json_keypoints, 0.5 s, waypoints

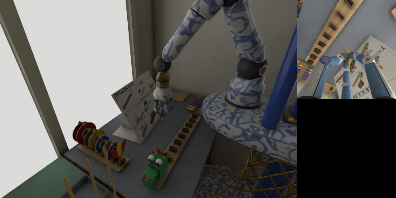R 353 255 166, 1 -3 -100, 96 29 0, 4, tips 0 -7 145, 10 6 146, -10 6 145. Base. Camera -22 799 592, 58 -67 -46, -77 -63 -4
{"arm": {"points": [352.4, 258.3, 285.8, 341.6, 251.1, 165.9, 364.7, 258.2, 165.8], "thumb": [0.0, -7.4, 145.0], "index": [10.2, 6.0, 145.9], "middle": [-9.5, 5.6, 145.2]}, "base": [0.0, 0.0, 0.000]}

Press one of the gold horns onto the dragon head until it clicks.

{"arm": {"points": [299.9, 376.9, 296.8, 270.8, 364.1, 176.9, 330.5, 382.3, 176.8], "thumb": [0.0, 22.4, 121.2], "index": [-28.8, -16.0, 103.9], "middle": [29.2, -13.9, 106.2]}}
